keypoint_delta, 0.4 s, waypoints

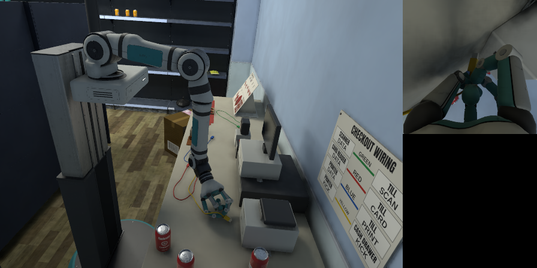R 122 724 696, 41 53 -74, 9 -84 -54, 24, tips 0 24 110, 19 -10 106, 8 8 132, 15 -20 74, -8 -3 132. Base. Camera 760, 2 46 89, 100 -5 0

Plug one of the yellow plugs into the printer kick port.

R500502500500503502501496497t500501499i500500500m500500500r500500502l500501500 B500500500
